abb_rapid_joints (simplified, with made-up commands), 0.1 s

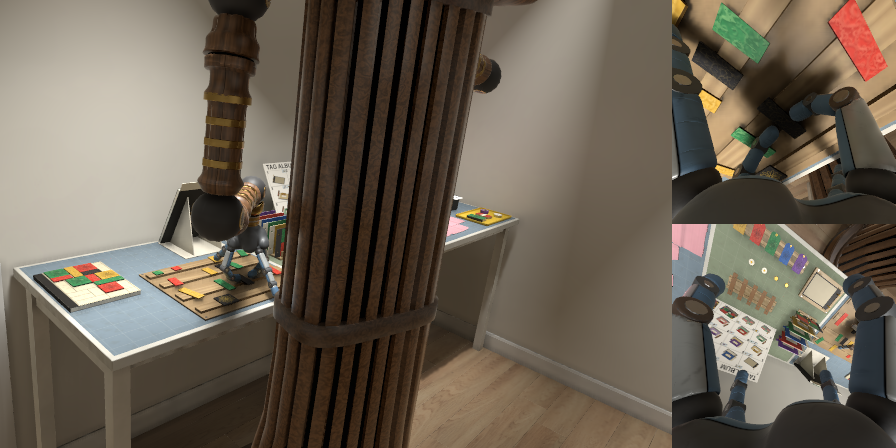R joints 78 77 -90 123 79 -97 -45, 534 -402 1246, 0 0 -100, 0 100 0, 195, tips 0 -110 179, 109 0 179, 0 109 179, -109 0 179. L joints -39 -13 4 103 -1 -89 138, 384 43 818, 3 1 -100, 22 -97 0, 29, tips 0 24 163, 145 0 159, 0 -25 163, -146 0 157. Torso joints 610. Base. Camera -936 681 1470, 77 -56 -29, -56 -82 11
T_ROB_R: MoveAbsJ [78.1,77.3,-90.1,123.4,79.3,-96.9,-45.3], v10, fine, tool0;
T_ROB_R: g_MoveTo 195.4;
T_ROB_R: Set_thumb [0.0,-109.6,178.9];
T_ROB_R: Set_index [109.4,0.0,179.0];
T_ROB_R: Set_middle [0.0,109.4,179.0];
T_ROB_R: Set_ring [-109.4,0.0,179.0];
T_ROB_L: MoveAbsJ [-39.2,-13.0,4.0,103.0,-0.5,-88.5,138.3], v10, fine, tool0;
T_ROB_L: g_MoveTo 29.2;
T_ROB_L: Set_thumb [0.0,24.2,163.0];
T_ROB_L: Set_index [144.5,0.0,159.0];
T_ROB_L: Set_middle [-0.1,-24.6,162.6];
T_ROB_L: Set_ring [-146.1,0.0,157.3];
Set_torso [609.6];
Set_base [0.0,0.0,0.0];

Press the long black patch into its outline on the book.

T_ROB_L: MoveAbsJ [-39.2,-13.1,4.0,103.0,-0.5,-88.3,138.3], v10, fine, tool0;
T_ROB_L: g_MoveTo 29.4;
T_ROB_L: Set_thumb [0.0,24.6,162.8];
T_ROB_L: Set_index [146.5,0.0,157.6];
T_ROB_L: Set_middle [-0.1,-24.7,162.5];
T_ROB_L: Set_ring [-146.5,0.0,156.8];
Set_base [0.1,-0.1,0.0];
